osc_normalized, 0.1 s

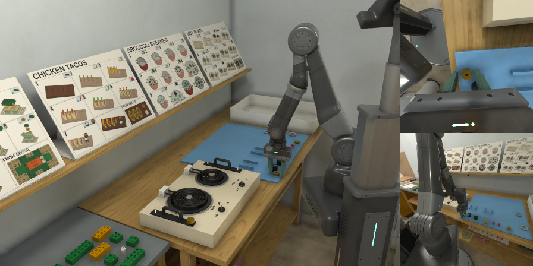R 220 223 26, 0 -1 -100, 50 86 -1, 40. Base. Camera -1192 588 830, 92 -3 -39, -4 -100 -3

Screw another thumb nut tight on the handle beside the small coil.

[0.000, 0.002, 0.002, 0.006, 0.000, 0.000, 0.99, 0.000, 0.000, 0.000]
